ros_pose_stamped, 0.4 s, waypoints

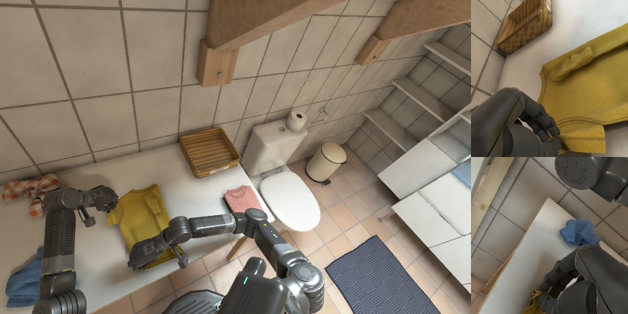R 358 147 30, 1 20 -98, 3 98 20, 0, tips 15 42 123, 21 57 125, 4 56 125, -12 52 122, -28 54 110. L 610 195 59, 3 0 -100, -34 94 -1, 0, tips 16 -41 123, 21 -55 125, 4 -55 124, -13 -51 122, -27 -53 109. Base. Camera 108 147 994, 45 -46 -76, -48 -85 23
right_pose: {position: {x: 0.3575, y: 0.1470, z: 0.0299}, orientation: {x: 0.016, y: 0.995, z: 0.102, w: 0.002}}
right_gripper: {position: 0.0000}
right_thumb: {thumb_x: 0.0153, thumb_y: 0.0419, thumb_z: 0.1228}
right_index: {index_x: 0.0212, index_y: 0.0569, index_z: 0.1250}
right_middle: {middle_x: 0.0042, middle_y: 0.0563, middle_z: 0.1245}
right_ring: {ring_x: -0.0123, ring_y: 0.0520, ring_z: 0.1217}
right_little: {little_x: -0.0275, little_y: 0.0542, little_z: 0.1096}
left_pose: {position: {x: 0.6105, y: 0.1953, z: 0.0586}, orientation: {x: -0.175, y: 0.984, z: -0.004, w: 0.017}}
left_gripper: {position: 0.0000}
left_thumb: {thumb_x: 0.0157, thumb_y: -0.0413, thumb_z: 0.1228}
left_index: {index_x: 0.0211, index_y: -0.0553, index_z: 0.1250}
left_middle: {middle_x: 0.0038, middle_y: -0.0554, middle_z: 0.1242}
left_ring: {ring_x: -0.0126, ring_y: -0.0507, ring_z: 0.1219}
left_little: {little_x: -0.0272, little_y: -0.0532, little_z: 0.1089}
base: {forward: 0.0000, left: 0.0000, turn_left: 0.000}

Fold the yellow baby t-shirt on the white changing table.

right_pose: {position: {x: 0.3580, y: 0.1405, z: 0.0361}, orientation: {x: 0.016, y: 0.989, z: 0.146, w: -0.001}}
right_gripper: {position: 0.0002}
right_thumb: {thumb_x: 0.0156, thumb_y: 0.0479, thumb_z: 0.1207}
right_index: {index_x: 0.0207, index_y: 0.0512, index_z: 0.1230}
right_middle: {middle_x: 0.0042, middle_y: 0.0552, middle_z: 0.1238}
right_ring: {ring_x: -0.0123, ring_y: 0.0525, ring_z: 0.1217}
right_little: {little_x: -0.0274, little_y: 0.0548, little_z: 0.1096}
left_pose: {position: {x: 0.6098, y: 0.1629, z: 0.0763}, orientation: {x: -0.164, y: 0.985, z: 0.041, w: 0.020}}
left_gripper: {position: 0.0002}
left_thumb: {thumb_x: 0.0158, thumb_y: -0.0473, thumb_z: 0.1207}
left_index: {index_x: 0.0206, index_y: -0.0504, index_z: 0.1233}
left_middle: {middle_x: 0.0039, middle_y: -0.0543, middle_z: 0.1237}
left_ring: {ring_x: -0.0126, ring_y: -0.0506, ring_z: 0.1219}
left_little: {little_x: -0.0275, little_y: -0.0536, little_z: 0.1089}
